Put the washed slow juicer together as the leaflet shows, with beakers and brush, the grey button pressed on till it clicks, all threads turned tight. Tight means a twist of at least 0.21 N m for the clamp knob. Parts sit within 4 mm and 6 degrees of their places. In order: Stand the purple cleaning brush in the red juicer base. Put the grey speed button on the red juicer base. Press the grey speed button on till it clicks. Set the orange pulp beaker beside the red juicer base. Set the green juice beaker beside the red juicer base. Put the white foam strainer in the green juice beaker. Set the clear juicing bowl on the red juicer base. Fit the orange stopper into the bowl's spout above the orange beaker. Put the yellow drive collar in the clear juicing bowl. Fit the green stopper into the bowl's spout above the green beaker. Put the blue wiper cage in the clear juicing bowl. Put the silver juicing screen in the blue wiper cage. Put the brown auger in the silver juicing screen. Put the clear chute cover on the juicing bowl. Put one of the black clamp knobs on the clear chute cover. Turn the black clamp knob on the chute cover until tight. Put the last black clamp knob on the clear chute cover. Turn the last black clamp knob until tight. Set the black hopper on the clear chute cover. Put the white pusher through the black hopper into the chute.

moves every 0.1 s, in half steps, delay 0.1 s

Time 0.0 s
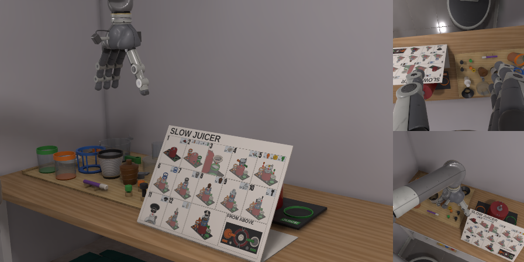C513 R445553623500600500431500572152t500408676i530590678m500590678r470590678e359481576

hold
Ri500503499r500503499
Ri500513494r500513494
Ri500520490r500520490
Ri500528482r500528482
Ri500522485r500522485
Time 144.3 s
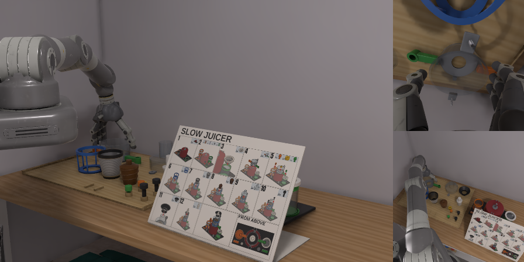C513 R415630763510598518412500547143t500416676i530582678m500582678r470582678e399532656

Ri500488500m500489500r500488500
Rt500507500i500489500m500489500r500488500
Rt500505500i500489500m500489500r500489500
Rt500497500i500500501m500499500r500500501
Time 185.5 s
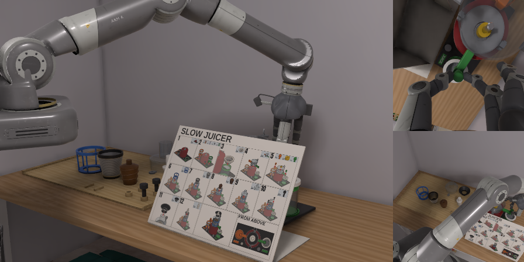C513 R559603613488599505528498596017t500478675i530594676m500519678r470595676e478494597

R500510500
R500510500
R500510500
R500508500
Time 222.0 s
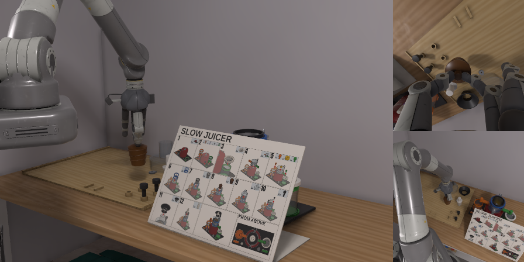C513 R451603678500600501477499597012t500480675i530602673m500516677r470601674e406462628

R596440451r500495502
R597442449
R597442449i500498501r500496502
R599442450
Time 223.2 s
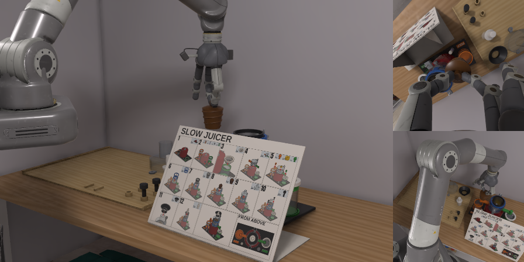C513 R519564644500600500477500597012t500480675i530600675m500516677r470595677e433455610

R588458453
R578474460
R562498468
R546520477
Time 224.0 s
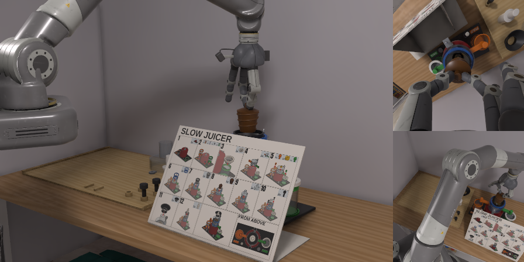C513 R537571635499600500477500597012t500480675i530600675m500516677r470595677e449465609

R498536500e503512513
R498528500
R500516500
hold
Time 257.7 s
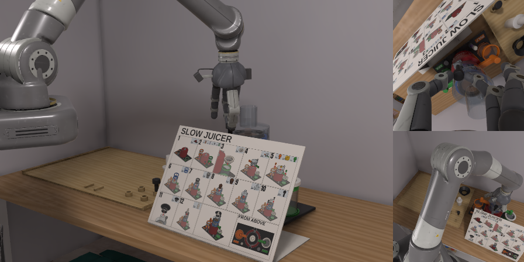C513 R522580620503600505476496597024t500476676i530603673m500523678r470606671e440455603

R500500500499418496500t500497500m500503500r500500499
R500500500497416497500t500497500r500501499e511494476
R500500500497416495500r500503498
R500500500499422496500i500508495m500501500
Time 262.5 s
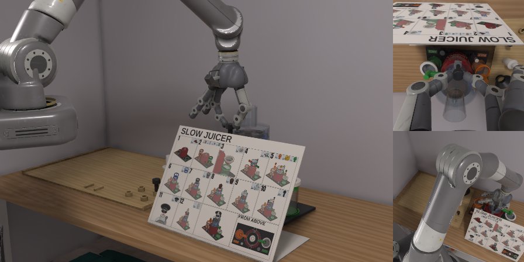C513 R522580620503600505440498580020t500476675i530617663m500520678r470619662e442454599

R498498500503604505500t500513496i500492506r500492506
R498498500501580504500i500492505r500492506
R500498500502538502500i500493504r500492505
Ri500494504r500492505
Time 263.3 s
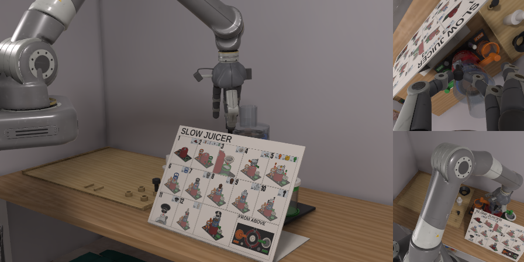C513 R522580620503600505492496600020t500477675i530601674m500521678r470601674e440455604

R498498500500472498500t500498500i500505497m500501500e501498496
R500500500498440498500t500497500m500503500
R500500500497420497500t500497500m500504500r500502499
R502500498497416495500t500497500m500503500
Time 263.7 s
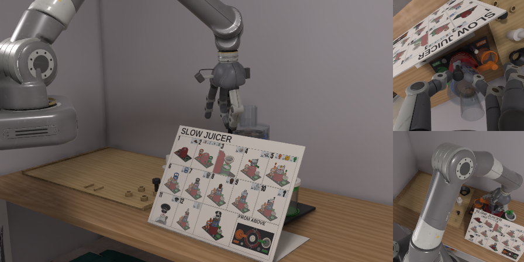C513 R522580620503600504447498585028t500473676i530606671m500524678r470607670e441454601

R500500498499416496500
R498500500499416496500t500499500i500509494m500502500r500508495e509494475
R500498500498434498500i500514490r500513491
R500498500498470500500t500499500i500515489r500514490
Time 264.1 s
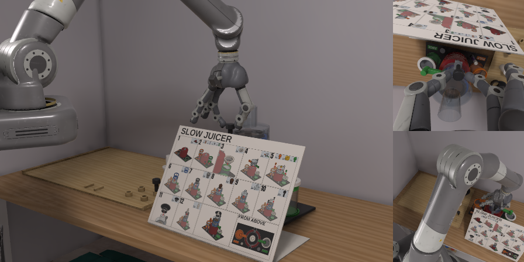C513 R522580619503600505412500548031t500472676i530613666m500526678r470613666e443453595

R500500500500494500500i500510492r500510492
Ri500506495r500506495
R500500500
Rt500504500i500503498m500494499r500503497
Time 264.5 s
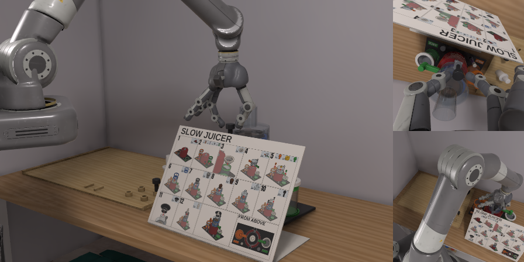C513 R522580620503600505411500545032t500471676i530623658m500527678r470623659e443453595

R500500500500502500500r500502498
R500500500500504500500t500504500m500494500
R500500500500508500500t500504500m500496500
R500500500500516500500t500500501m500499500
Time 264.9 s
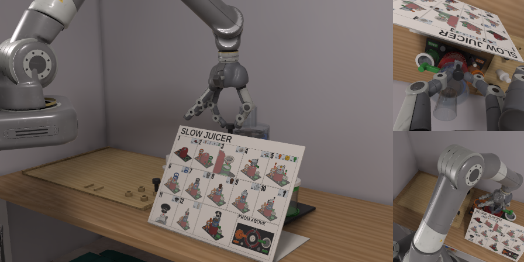C513 R522580620503600505412500548024t500475676i530623658m500522678r470623659e443453595

R500500500502530500500t500504498i500499500m500492497r500501499
R500502500502556502500t500509497i500496503m500485494r500497503
R500502500503584505500t500513495i500493506m500480492r500493506
R500500500503600505500i500493505r500491507e486510536
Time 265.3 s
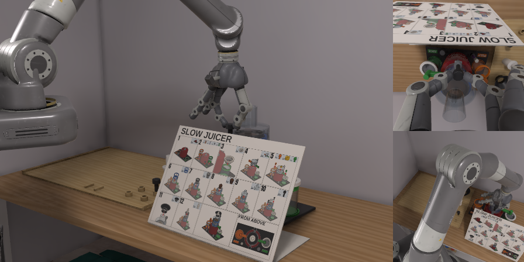C513 R522580620503600505440498580021t500476675i530616665m500520677r470620662e442453598

R500500500503606505500t500513496i500495504r500491507
R500498500501582504500t500512496i500495503m500480492r500493505
R500498500502538502500i500494504r500494504
hold
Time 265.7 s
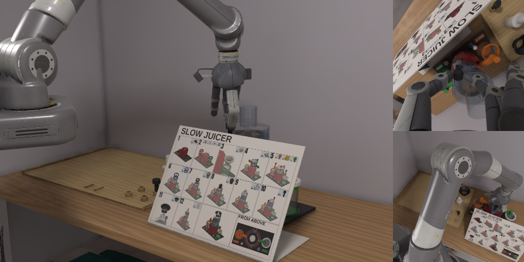C513 R522580620503600505493495600020t500476675i530608670m500520677r470609670e439455604

Ri500494504r500496502
Rr500496502
R500500500500496500500t500506498i500499501m500490497r500499501
R500500498500492500500t500501500i500503498m500500501r500503499
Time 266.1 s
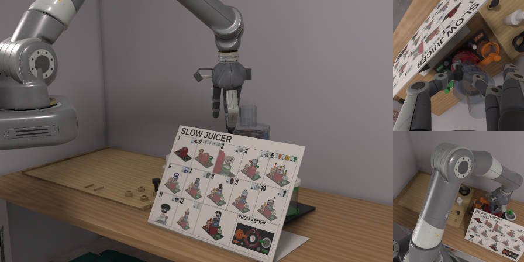C513 R522580620503600505492495600020t500476675i530604672m500520678r470605671e440455604

R498500500498472498500t500498500m500501500
R500500500498440498500t500497500i500503498m500502499e506494483
R500500500498420498500t500497500i500502499m500503499r500501499
R500500500499416496500
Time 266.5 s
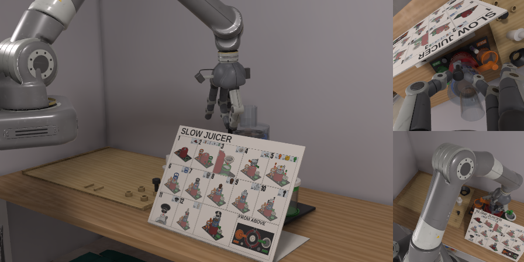C513 R522580620502600505454497589026t500473675i530606672m500523677r470607671e441454600

R500498498499416496500t500498500i500501499r500503498
R500500498497416495500t500499500i500505496m500502500r500505496e511494478
R502500500498436498500i500507495r500513490
R500500502498470500500t500499500i500511492r500511492
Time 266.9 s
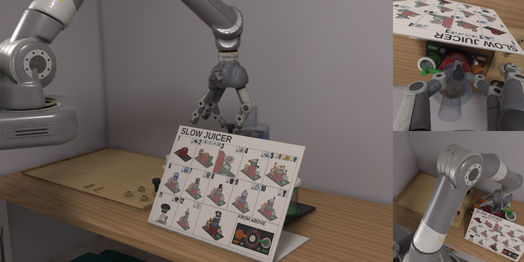C513 R522580620503600505412500548030t500472675i530610669m500525678r470607671e443453595

Ri500512491
Ri500511491m500501500r500515488
Rr500511491
Rt500504500i500504496m500496500r500508493
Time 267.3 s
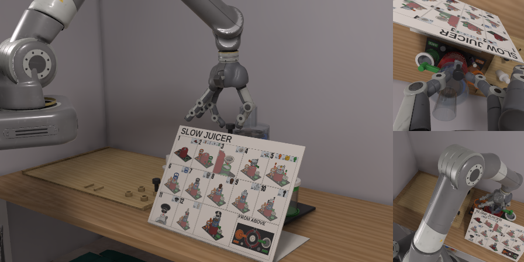C513 R522580620503600504411500545031t500471676i530622660m500526678r470623659e443453595

hold
R498500500502504500500t500504500
R498500500502508500500t500504500m500496500
R500500498500516500500t500499500m500501500
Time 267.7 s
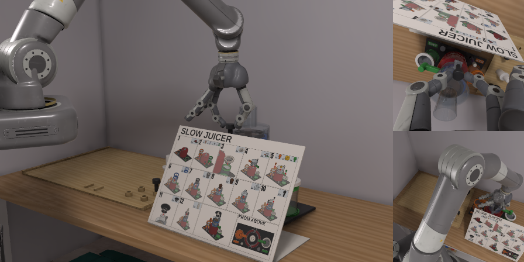C513 R522580620503600505412500548024t500475676i530621661m500522678r470623659e443452595

R500500500500530502500t500504499i500502498m500493498r500500499
R500500500502554502500t500509497i500499501m500485495r500496503
R500500500503584503500t500513496i500495504m500481493r500493506e485506530
R500500498503602505500i500493505r500493505
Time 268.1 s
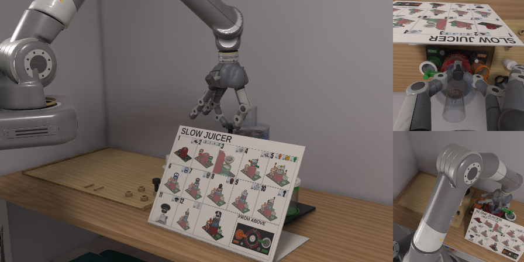C513 R522580620503600505439498580021t500476675i530618663m500520677r470616664e442453599

R500500500503606505500t500513496i500492506m500481493r500494504
R498498500501582504500i500492506r500495503
R498498500502538502500i500492505r500492505
Ri500495503r500492505
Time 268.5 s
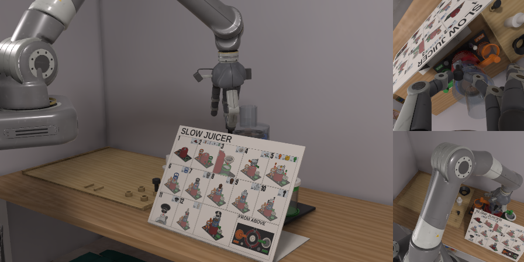C513 R522580620503600505493495600020t500477675i530609670m500521677r470609669e439455604

R500500500500500500500i500498501r500492505
R500500500i500496502r500494503
hold
R498500500500496500500t500506498i500498501m500490497r500499500
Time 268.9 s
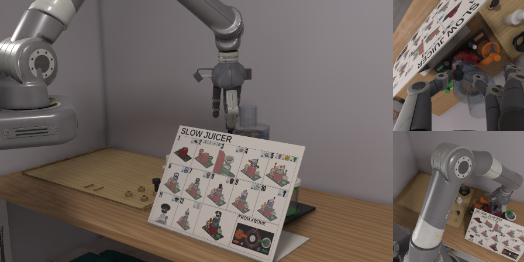C513 R522580620503600505493496600020t500477675i530604672m500521677r470600674e440455604

R498500500500490500500t500501500i500503499m500499500r500503498
R500500500500472498500t500498500m500501500
R500500500498442498500t500497500m500503500r500503499e505496485
R500500500497420497500t500497500m500503500
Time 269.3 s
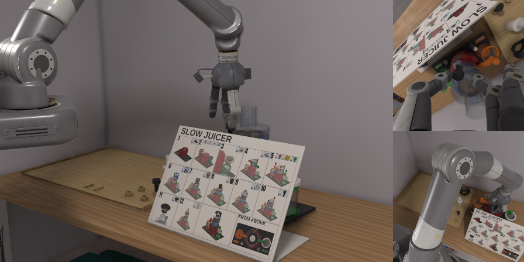C513 R522580620503600505461497592025t500474676i530607671m500523678r470604672e440454602

R500500500497416495500i500502499
R500498500499416496500t500498500
R500500498498416498500i500504497m500501500r500502499e511494476
R502500498498436498500i500505496m500501500r500509494
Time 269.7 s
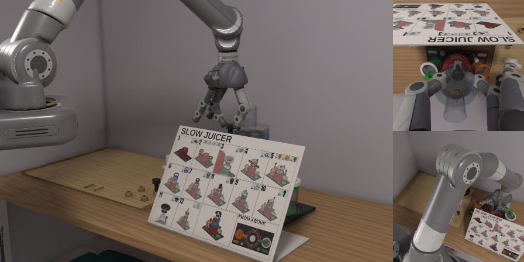C513 R522580619503600505418500557029t500472676i530607671m500525678r470604672e443453596

R500500502498470498500t500499500i500513490m500501500r500512492
Ri500514490m500501500r500515489
R498498500500500500500i500511491m500501500
R500500498i500505496r500507494
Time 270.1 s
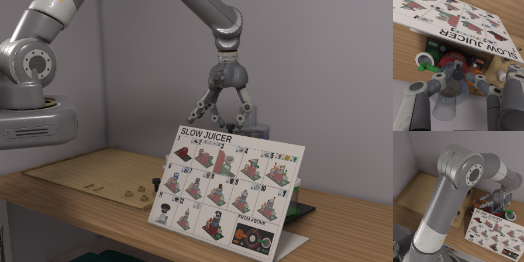C513 R522580620503600504411501545031t500472676i530618663m500526678r470620661e443452595

Ri500507494r500505495
Rt500505500m500495500
R500500500500502500500
R500502500500504500500t500505500m500495500
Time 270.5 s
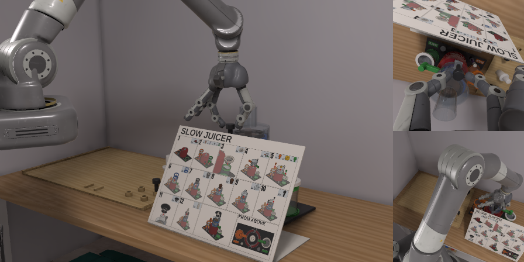C513 R522580620503600504411501546025t500474676i530624658m500523678r470624657e443453595

R500502500502506500500t500501500m500499500
R500500500502516500500t500504498i500499501m500492497r500498502
R500500500500532502500t500509496i500495504m500485494r500495505
R500500500501556504500t500513495i500492507m500480492r500493506
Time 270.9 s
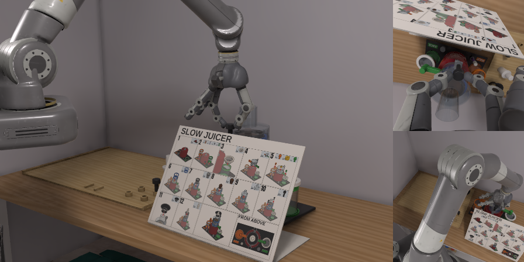C513 R522580620503600504421499562021t500476675i530621660m500521677r470622659e443453596

R500500500503584505500t500512496i500492506r500492506e488506528
R500500500503600505500t500512496i500492506m500481493r500492506
R498498500501606504500i500492506r500492506
R500498500502582502500i500492505r500492505
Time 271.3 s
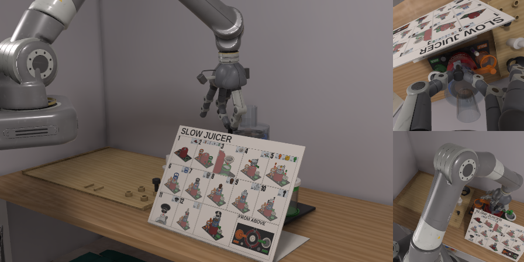C513 R522580620503600504476496597020t500477675i530613666m500521678r470613666e440455603

R500500500502538500500i500492505r500492505
Ri500493504r500492505
Ri500492504r500492505
Ri500493504r500492505
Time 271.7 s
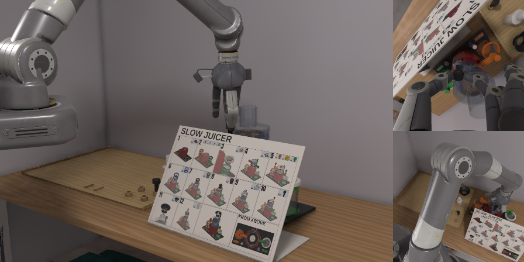C513 R522580620503600505493496600020t500477675i530604672m500521678r470604672e440455604

R500498500500496500500t500506498i500498501m500490496r500498501
R500498500500492500500t500501500i500505498m500499500r500505497
R500500500500472500500t500498500m500501500e503500497
R500500500498442498500t500497500m500503500
